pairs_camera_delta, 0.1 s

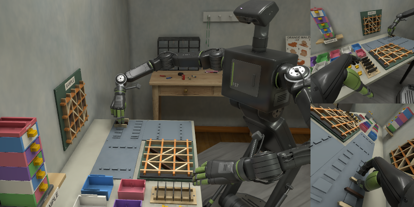R -182 91 1566, 1 95 32, -6 32 -95, 15, tips 15 32 124, 23 61 125, 7 63 126, -10 40 66, -22 39 60. L 191 242 932, -1 58 82, 97 21 -13, 96, tips 15 12 123, 21 -106 124, 4 -106 125, -13 -107 122, -28 -104 102. Base. Camera 731, -2 -92 -38

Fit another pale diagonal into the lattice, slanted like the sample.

R: position x=-7 y=+2 z=+10 rotation rx=+0.2 ry=+1.0 rz=+0.8 grip=-1 thumb thumb_x=+0 thumb_y=+0 thumb_z=+0 index index_x=+0 index_y=+0 index_z=+0 middle middle_x=+0 middle_y=+0 middle_z=+0 ring ring_x=+0 ring_y=+0 ring_z=+0 little little_x=+0 little_y=+0 little_z=-1 | L: position x=+0 y=+0 z=+0
